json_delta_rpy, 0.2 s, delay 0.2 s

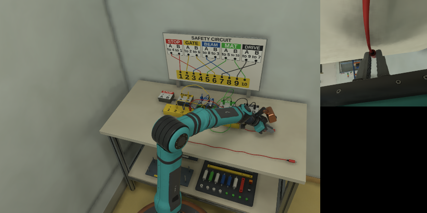R 652 -409 33, 28 -71 -64, 93 37 0, 13. Base. Camera -440 -353 1150, 66 38 -66, 39 -91 -14

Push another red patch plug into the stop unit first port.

{"arm": {"position": {"x": -1.0, "y": 3.5, "z": 29.3}, "grip": 0.00}}
